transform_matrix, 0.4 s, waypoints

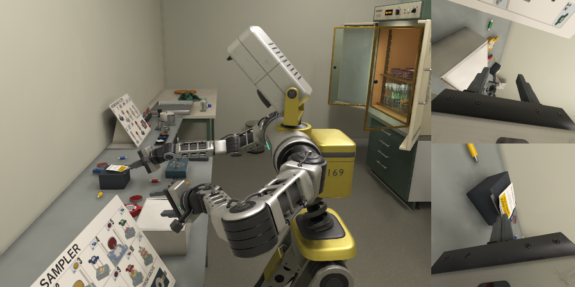R 661 -507 91, 88 -24 -42, 40 -11 91, 0. L 433 90 205, 75 -57 -33, 41 1 91, 60. Base. Camera 253 1045 687, 2 -95 -30, -100 -1 -1
right matrix: 0.260 0.404 0.877 0.661 0.966 -0.107 -0.237 -0.507 -0.002 0.909 -0.418 0.091; gripper: 0.000
left matrix: 0.520 0.408 0.751 0.433 0.821 0.005 -0.571 0.090 -0.237 0.913 -0.332 0.205; gripper: 0.060
base: 0.000 0.000 0.000

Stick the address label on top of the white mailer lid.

right matrix: 0.262 0.407 0.875 0.651 0.965 -0.109 -0.238 -0.506 -0.001 0.907 -0.421 0.095
left matrix: 0.518 0.406 0.753 0.433 0.822 0.007 -0.570 0.090 -0.237 0.914 -0.331 0.205
